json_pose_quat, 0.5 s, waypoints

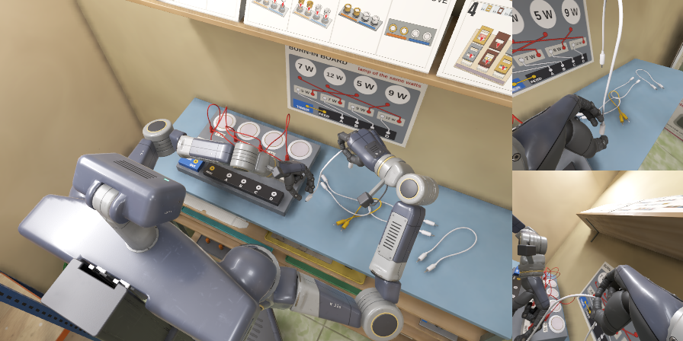R 492 -260 357, 32 56 -76, 39 66 64, 0, tips 17 39 107, 19 52 108, 7 45 62, -10 43 56, -22 42 51. L 437 -175 154, -20 -45 -87, -92 38 1, 24, tips 15 -27 124, 24 -66 125, 6 -66 125, -9 -41 66, -22 -39 59. Base. Camera -112 -419 1202, 44 33 -83, 47 -88 -9
{"right": {"position": [0.492, -0.260, 0.357], "rotation": [0.089, 0.245, 0.907, 0.331], "gripper": 0.000, "thumb": [0.017, 0.039, 0.107], "index": [0.019, 0.052, 0.108], "middle": [0.007, 0.045, 0.062], "ring": [-0.010, 0.043, 0.056], "little": [-0.022, 0.042, 0.051]}, "left": {"position": [0.437, -0.175, 0.154], "rotation": [0.214, 0.538, -0.804, 0.138], "gripper": 0.024, "thumb": [0.015, -0.027, 0.124], "index": [0.024, -0.066, 0.125], "middle": [0.006, -0.066, 0.125], "ring": [-0.009, -0.041, 0.066], "little": [-0.022, -0.039, 0.059]}, "base": [0.000, 0.000, 0.000]}

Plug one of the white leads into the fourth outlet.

{"right": {"position": [0.493, -0.259, 0.357], "rotation": [0.088, 0.242, 0.907, 0.332], "thumb": [0.018, 0.047, 0.103], "index": [0.020, 0.045, 0.104], "middle": [0.007, 0.045, 0.063], "little": [-0.021, 0.041, 0.052]}, "left": {"position": [0.493, -0.182, 0.111], "rotation": [0.213, 0.540, -0.801, 0.145], "index": [0.025, -0.067, 0.126], "ring": [-0.010, -0.040, 0.066]}}
